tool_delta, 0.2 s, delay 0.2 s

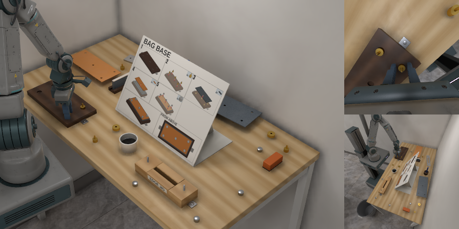R -377 1170 1508, 1 100 1, -4 1 -100, 27. Base. Camera 1202, 0 62 79, 100 0 0

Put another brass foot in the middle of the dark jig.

R502501478500500500500
